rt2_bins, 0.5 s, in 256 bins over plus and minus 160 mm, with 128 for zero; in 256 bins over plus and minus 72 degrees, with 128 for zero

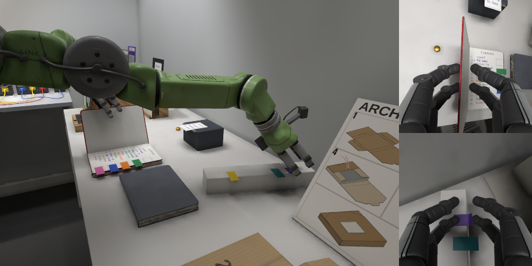R 772 -494 78, 57 -31 -76, -56 -82 -9, 21, tips 18 -17 147, 18 20 147, -18 18 147, -18 -19 147. L 544 74 137, 40 -36 -85, -24 -93 28, 15, tips 18 15 147, 18 -15 146, -18 -15 146, -18 15 146. Base. Camera 170 -738 379, 65 67 -35, 72 -69 2

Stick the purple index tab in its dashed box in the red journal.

0 127 125 126 122 133 128 227 128 129 128 128 127 128 128 127 128 128 129 128 128 128 128 128 128 128 226 128 128 128 128 128 128 128 128 128 128 128 128 128 128 128
